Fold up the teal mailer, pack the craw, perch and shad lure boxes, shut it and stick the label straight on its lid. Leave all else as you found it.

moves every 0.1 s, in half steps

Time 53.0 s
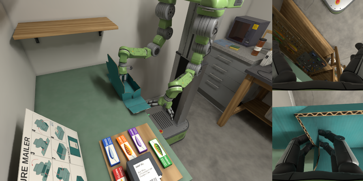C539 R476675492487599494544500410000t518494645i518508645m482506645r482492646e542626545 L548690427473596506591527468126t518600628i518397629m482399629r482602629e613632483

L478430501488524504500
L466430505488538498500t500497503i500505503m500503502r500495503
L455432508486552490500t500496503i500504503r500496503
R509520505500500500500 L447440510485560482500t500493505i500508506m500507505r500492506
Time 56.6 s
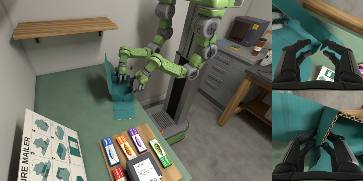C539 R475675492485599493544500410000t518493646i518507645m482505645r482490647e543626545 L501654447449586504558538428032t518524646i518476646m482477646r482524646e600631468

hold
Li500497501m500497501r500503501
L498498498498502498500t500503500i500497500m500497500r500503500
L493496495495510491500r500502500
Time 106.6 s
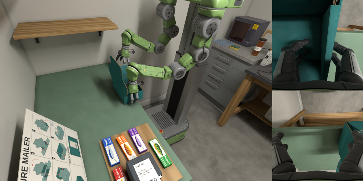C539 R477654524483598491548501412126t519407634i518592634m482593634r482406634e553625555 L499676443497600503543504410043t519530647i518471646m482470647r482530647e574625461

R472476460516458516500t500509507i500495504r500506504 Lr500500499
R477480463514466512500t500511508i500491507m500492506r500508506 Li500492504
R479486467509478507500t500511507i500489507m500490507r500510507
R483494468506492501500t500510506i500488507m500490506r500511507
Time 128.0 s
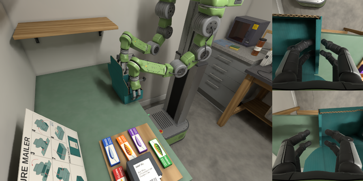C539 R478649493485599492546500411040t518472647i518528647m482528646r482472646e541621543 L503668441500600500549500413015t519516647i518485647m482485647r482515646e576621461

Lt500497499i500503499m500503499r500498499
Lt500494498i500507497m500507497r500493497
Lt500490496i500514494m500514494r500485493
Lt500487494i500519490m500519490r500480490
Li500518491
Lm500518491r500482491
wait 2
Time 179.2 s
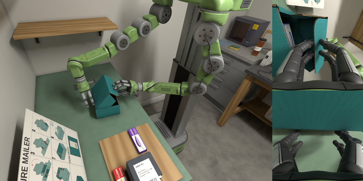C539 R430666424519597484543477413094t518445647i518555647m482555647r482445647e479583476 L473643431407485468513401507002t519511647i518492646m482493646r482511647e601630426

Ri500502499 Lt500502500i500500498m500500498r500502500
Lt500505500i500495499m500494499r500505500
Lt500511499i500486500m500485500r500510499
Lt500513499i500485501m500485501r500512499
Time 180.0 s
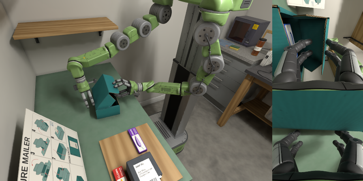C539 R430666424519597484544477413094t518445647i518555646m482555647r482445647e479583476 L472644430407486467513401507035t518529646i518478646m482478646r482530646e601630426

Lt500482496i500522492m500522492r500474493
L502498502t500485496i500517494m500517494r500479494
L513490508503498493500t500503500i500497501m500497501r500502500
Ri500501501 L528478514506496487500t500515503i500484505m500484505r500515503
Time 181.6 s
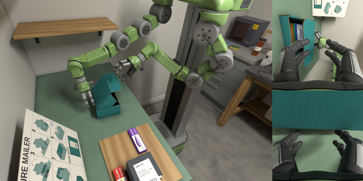C539 R430666424519597484544477413094t518445647i518555646m482555647r482445647e479583476 L480619435423550460456413477044t518530646i518470647m482470646r482531646e593617429

hold
hold
L492502497503504493500
L480508491506508485500
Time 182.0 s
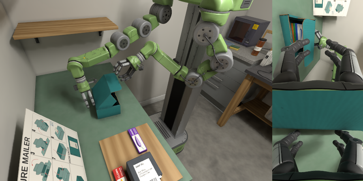C539 R430666424519597484544477413094t518445647i518555646m482555647r482445647e479583476 L479620434424553462452415477044t518530646i518470647m482470646r482531646e592617429

L469512484509512479500
L463514481511514476500
L467518484511512476500
L476524489509508480500
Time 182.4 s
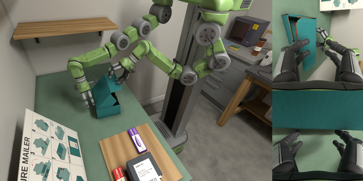C539 R430666424519597484544477413094t518445647i518555646m482555647r482445647e479583476 L471624430432568473436427475044t518530646i518470647m482470646r482531646e583614432

L485532492508504483500
L491540495506502485500
L489540495506500485500
L483538492506500483500i500499500
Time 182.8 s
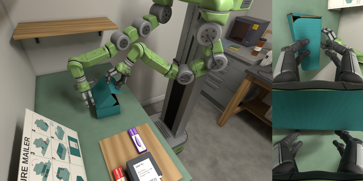C539 R430666424519597484544477413094t518445647i518555646m482555647r482445647e480583476 L469633429441578478427437473044t518530646i518470646m482470646r482531646e578613433

L477532491506500483500
L474530490506500483500
Ri500500501 L477528491506500483500i500499500
L481526493506500483500
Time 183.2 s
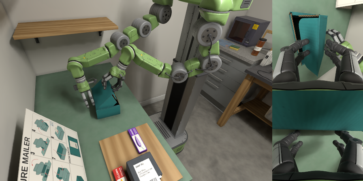C539 R430666424519597484544477413094t518445647i518555647m482555647r482445647e479583476 L464639428452586482419449470045t518530646i518469646m482469646r482531646e568611433

L487522494506500483500m500500501
L493520495506498485500
L496518499506498487500i500501501
L498518500504500487500
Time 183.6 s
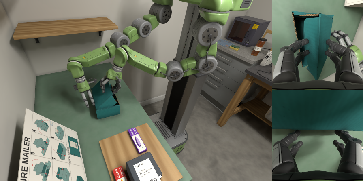C539 R430666424519597484544477413094t518445647i518555647m482555647r482445647e479583476 L463644427463592486414461468046t518530646i518468647m482467647r482531646e560608433

L504522501503500492500m500502500
L510528503i500502500m500503500
L517532506498500502500
L519532507499500504500i500503499
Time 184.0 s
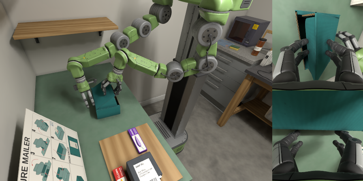C539 R430666424519597484544477413094t518445647i518555647m482555647r482445647e479583476 L465649428465593486413462468048t518531646i518467647m482467647r482532646e561609433

Ri500500499 L515522504i500504499m500505499r500498500
L506510501t500494499i500511497m500511497r500490498
Lt500493499i500510498
Lm500509498
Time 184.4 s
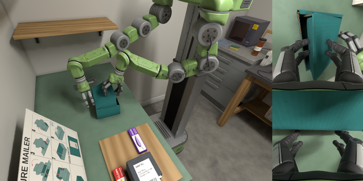C539 R430666424519597484544477413094t518445647i518555646m482555647r482445647e479583476 L466651428464592486414461467043t518530646i518471646m482471646r482531646e564611433

Li500506499m500506499
hold
L504504501500500498500t500496499i500504499m500504499r500494499
L509508505503500492500t500499500i500501500m500501500r500498500
Ri500500501 L513510506504500485500t500501500i500499500m500499500r500501500
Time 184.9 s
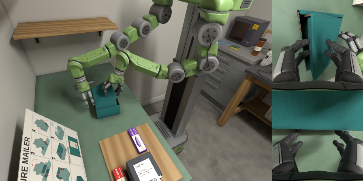C539 R430666424519597484544477413094t518445647i518555646m482555647r482445647e480583476 L466651428466593487413463467044t518531646i518471646m482471646r482531646e563610433

L513510508506500483500t500501500i500499500m500499500r500501500
L516512510507500481500
L516514510507500481500t500499500i500501500m500501500r500498500
L515516508506500483500t500502500i500497500m500496500r500501500
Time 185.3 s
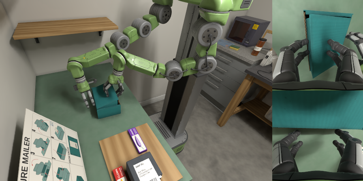C539 R430666424519597484544477413094t518445647i518555647m482555647r482445647e480583476 L469653430478597491409476466050t519534647i518468646m482468646r482536646e559607432

L515518506504500487500t500509500i500489500m500489500r500507500
L515520506505500489500t500504500i500496500m500496500r500501500
L515522506505500489500t500507500i500493500m500494500r500506500
L513520506503500490500t500506500i500493500m500493500r500508500
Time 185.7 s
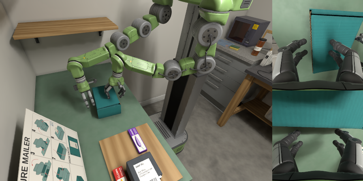C539 R430666424519597484544477413094t518445647i518555647m482555647r482445647e480583476 L472657431486599495408485465063t519541647i518462647m482462647r482543646e557607432

L508512503i500493500
Lt500502500r500504500
hold
hold
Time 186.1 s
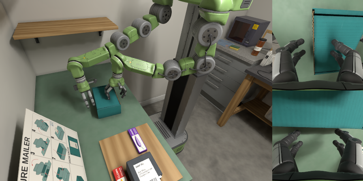C539 R430666424519597484544477413094t518445647i518555647m482555647r482445647e480583476 L473659431488599495407487465074t519545647i518455647m482455647r482548646e557607432

L504480501t500497500i500503500m500503500r500498501
R503496504t500503500i500498500m500498500r500503500 L508456501502498498500t500492500i500508500m500508500r500491501
R496480513501502504500t500508500i500493500m500493500r500508500 L510444484508490497500t500488500i500512500m500512500r500487500
R487462524503506508500t500511500i500489500m500489500r500511500 L515450464515480494500t500488500i500512500m500512500r500488500
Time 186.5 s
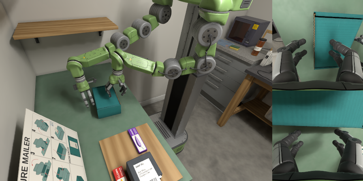C539 R429664424518597484544478413088t518449647i518553647m482552647r482448647e481586477 L474651430489599498408489462060t519538647i518462647m482462647r482541647e557603431

R481446539504510512500i500490500r500505500 L516464445525470490500t500488500i500512500m500512500r500488500
R476432546504506516500t500506500i500495500r500506500 L515476433531464488500t500489500i500511500m500511500r500488500
R482432545504482516500t500504500i500493500m500493500r500510500 L514484429530462486500t500495500i500505500m500505500r500489500
R492438540506452515500t500505500i500489500m500489500r500512500 L514486427530460486500t500497500i500504500m500504500r500495500
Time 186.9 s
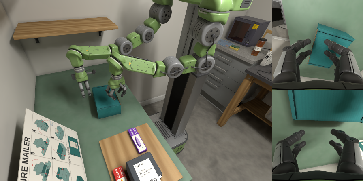C539 R424651433508599487547485413069t518458647i518543647m482543647r482458647e485594483 L477645417496599517421507439034t519524647i518475647m482475647r482526647e554596424

R508456529506424513500t500507500i500488500m500488500r500512500 L516486425531460488500t500497499i500505499m500504499r500496499
R523474519505406509500t500511500i500488500m500488500r500512500 L516484425531460488500t500489497i500515496m500515496r500488496
R529480516505398509500t500512500i500488500m500488500r500511500 L516486427531460488500t500499500i500501500m500501500r500499500
R528480514505398509500t500511500i500494500m500494500r500505500 L516488429531462488500t500503501
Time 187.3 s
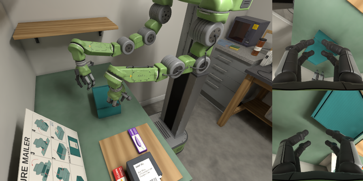C539 R427644438505600494591493460042t518470647i518528647m482528647r482473647e489594484 L480642401497592539444531423018t519518645i518484645m482483645r482518645e551589412

R528480514507398509500t500506500i500495500m500495500r500504500e510492499 L516494429531462488500e485488439
R527482516505398509500t500502499i500495499m500495499r500504499e508496497 L516500429531460488500i500497501r500502501e487502437
R521488521503396506500t500507498i500487496m500487496r500513497e510502503 L516506429531460488500e491506435
R516494524503394504500t500501500i500499500m500499500r500501500e507504503 L518508429531462488500e493506434
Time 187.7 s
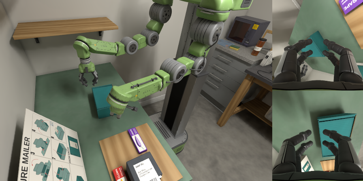C539 R432641442500600500594500535027t518477646i518520646m482520646r482480646e494594485 L483642386491580559472555421029t519523646i518478647m482478646r482523647e548588399

R512498529500392502500i500503501m500503501 L518508431531462488500e497508434
R510500531500392500500 L516508431529460488500e501510435
R510498531500394500500 L516508431529460488500e503510435
R510498529500396500500 L517508433529460488500e505510437
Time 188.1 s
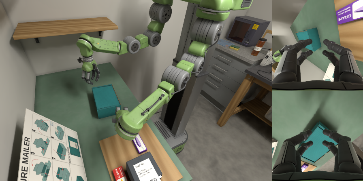C539 R434640448499600500539501592029t518477646i518522647m482522647r482478646e498594490 L486644370478566572501574433029t519523646i518477647m482478646r482523647e549589384

R508498525502402500500 L516508441527466490500
R505500523502412500500 L513506452521470491500
R505500521500432500500 L511504464515478492500
R505498518500452500500 L509502479509486495500
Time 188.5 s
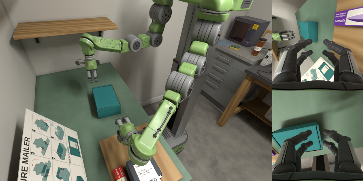C539 R435640452499600500475500597030t518477646i518522647m482522647r482478646e500592493 L489645358466555577520584449029t519523646i518477647m482478646r482523647e550588373

R503498510500472498500 L505500491504492497500
hold
R501500504500500500500e502456500 Le500524502
Le501520504
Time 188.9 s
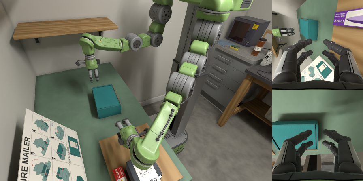C539 R435641453500600500464500593030t518477646i518522647m482522647r482478646e501588494 L489645357464554576523584452029t519523646i518477647m482478646r482523647e551588372

R504498501
hold
hold
hold
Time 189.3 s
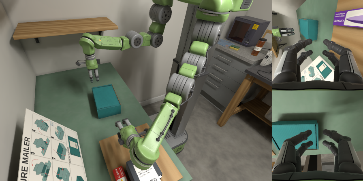C539 R436640453500600500464500593030t518477646i518522647m482522647r482478646e501587494 L489645357464554576523584451029t519523646i518477647m482478646r482523647e551590372

R501500504 L501498506
R501500506 L499498506
hold
hold
hold
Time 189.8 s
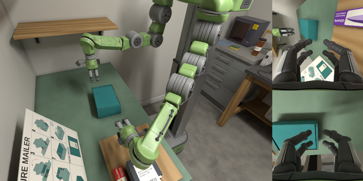C539 R435641454500600500464500593030t518477646i518522647m482522647r482478646e501587494 L488645357464554576523584451029t519523646i518477647m482478646r482523647e551590372

B500502500
B500508500
B499517500
R504498497 B498527500
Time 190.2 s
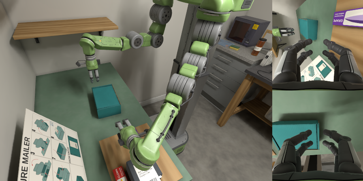C539 R436641451500600499464501593030t518477646i518522647m482522647r482478646e503587491 L490645355464554576523584451029t519523646i518477647m482478646r482523647e553590369

L507500495502500502500 B498535500
B498543500
B497548501
B497553501
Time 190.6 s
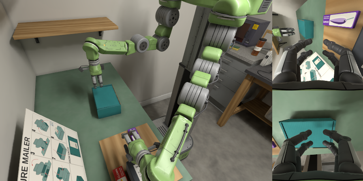C539 R446641435500600500464500593030t518477646i518522647m482522647r482478646e512587475 L499645338464553577523585452029t519523646i518477647m482478646r482523647e562590353

B497555500
B497557500
B497558500
B497557500
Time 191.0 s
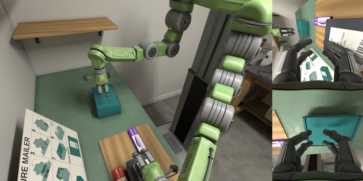C539 R458641413500600500464500593030t518477646i518522647m482522647r482478646e524587453 L511645316464553577522585452029t519523646i518477647m482478646r482523647e574590332

B497555500
B497550500
B497545500
B497538500
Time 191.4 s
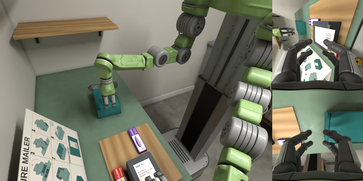C539 R470641392500600500464500593030t518477646i518522647m482522647r482478646e535587434 L523646296464553577522585452029t519523646i518477647m482478646r482523647e585590312

B498531501
B499523501
B499514500
hold
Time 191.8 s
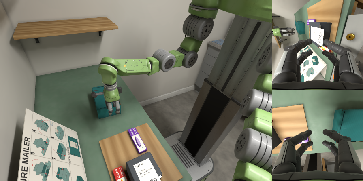C539 R475641383500600500464500593030t518477646i518522647m482522647r482478646e540587424 L528646287464553577522585452029t519523646i518477647m482478646r482523647e590590303

hold
L501498508 B500500500
L501512508
L503530508i500501500m500501500r500499500
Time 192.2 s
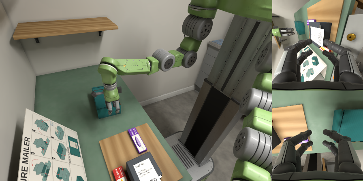C539 R474641384500600500464500593030t518477646i518522647m482522647r482478646e541587424 L528647288464553577523585452029t519523646i518477647m482478646r482523647e590591303

L502542514t500496499i500507498m500506499r500493498
L497544523t500498500i500503500m500502500r500497500
L490534532t500499500i500502500m500501500r500498500
L487518534t500496499i500505499m500505499r500494499
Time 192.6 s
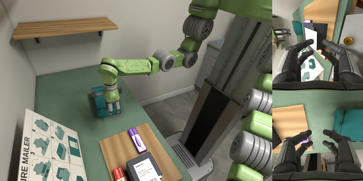C539 R475641383500600500464500593030t518477646i518522647m482522647r482478646e541587424 L527656292464553577522585452023t519520646i518481646m482480646r482520646e590596305

L487508534t500496500i500504500m500504500r500496500
L490504528i500504501r500496501
L496500517t500497501i500503501m500503501r500497501
Lt500496500i500504500m500503500r500496500
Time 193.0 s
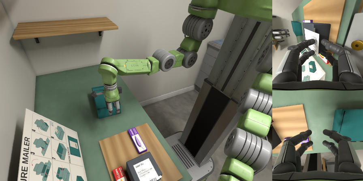C539 R475641384500600500464500593030t518477646i518522647m482522647r482478646e541587424 L524658297464553577523585452014t519516646i518486647m482485646r482515647e590600309

Lt500496501i500506500m500504501r500494500
Lt500496500i500505500m500504500r500495500
Lt500495500i500505500m500505500r500495500
Lt500494500i500506500m500506500r500494500
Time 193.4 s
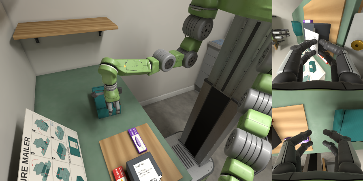C539 R475641383500600500464500593030t518477646i518522647m482522647r482478646e541587424 L524658297464553577523585452003t519510647i518492647m482489647r482509647e590600309

Lt500495500m500505500
L503496504t500499499i500502499m500501499r500498499
L504488499t500497498i500507496m500506497r500493496
L505478495t500493497i500512494m500511495r500488494
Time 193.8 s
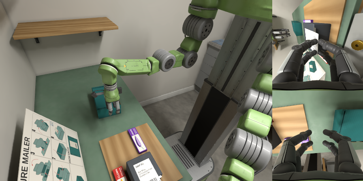C539 R475641384500600500464500593030t518477646i518522647m482522647r482478646e541587424 L524657297464553577523585452000t519508646i518493647m482491647r482507647e590599309

L510464486t500491496i500514493m500514494r500485493
L515454478r500487494
L516446473m500512494r500488494
L516440471500500500500
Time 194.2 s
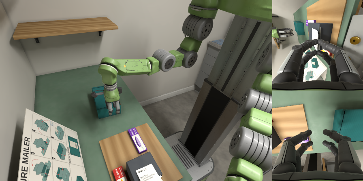C539 R475641384500600500464500593030t518477646i518522647m482522647r482478646e541587424 L527648292463553576523585452000t519507646i518495646m482493646r482505646e591594307

L509434477500492498500e507474491
L496432486498484498500
L476450514498474498500
L457470540497464496500
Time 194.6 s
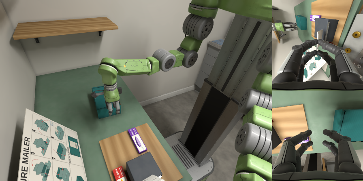C539 R475641383500600500464500593030t518477646i518522647m482522647r482478646e541586424 L525635289455555571530584454000t519507646i518495646m482493646r482505646e594592310

L447480554497460496500
L445480556495458497500
L447482554495458497500e520546572
L447482552497460496500e518542568
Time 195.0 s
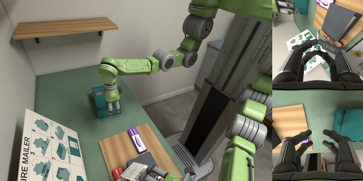C539 R475641384500600500464500593030t518477646i518522647m482522647r482478646e541587424 L513631299438559552546581463000t519507646i518495646m482493646r482505646e600602327

L447482552498460498500
L447482554498460498500
L454488563498460498500
L462494574498460500500
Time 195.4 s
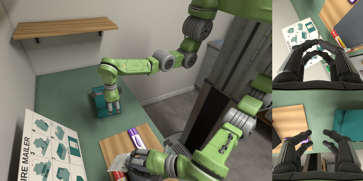C539 R475641384500600500464500593030t518477646i518522647m482522647r482478646e541587424 L501628311427562530557579477000t519507646i518495646m482493646r482505646e603609341

L469498581498460502500
L472500585501462504500
L474502585501464504500
L473502583499464504500
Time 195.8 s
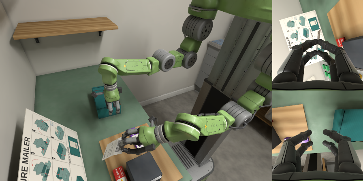C539 R475641384500600500464500593030t518477646i518522647m482522647r482478646e541587424 L493628328421561507560580494000t519507646i518495646m482493646r482505646e611613354

L473504583499462504500
L480504586501462504500
L499506589499468508500r500489495
L519510590498472512500
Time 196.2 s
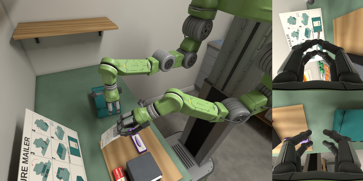C539 R475641384500600500464500593030t518477646i518522647m482522647r482478646e540587424 L489629347420558485557582510000t519507646i518495646m482493646r482505646e614614361

L537512590496478515500
L545512589494482517500
L544510579496484517500
L538510565496486515500
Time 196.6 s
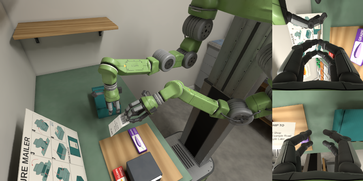C539 R475641384500600500464500593030t518477646i518522647m482522647r482478646e540587424 L498632366417547471545588515000t519507646i518495646m482493646r482505646e623618363

L527508547497490510500
L519506534499492506500
L511502519
hold
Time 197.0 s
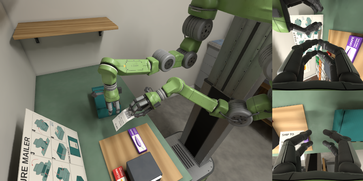C539 R475641384500600500464500593030t518477646i518522647m482522647r482478646e540587424 L502633373416542466539591516000t519507646i518495646m482493646r482505646e624619363

hold
hold
hold
hold
L502500498
